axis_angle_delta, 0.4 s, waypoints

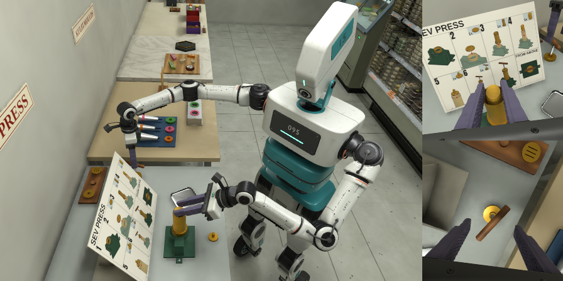R 515 -537 127, 0 0 -100, -44 -90 0, 85. L 570 -131 209, 52 -67 -53, -80 -61 0, 31. Base. Camera 999 428 1103, -55 -54 -63, -73 68 5

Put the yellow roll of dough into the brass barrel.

right position: 0.0 0.0 0.0
left position: 0.0 0.0 -0.1; rotation: -0.02 -1.00 -0.03 0.1; gripper: 5.5
base: 0.0 0.0 0.0
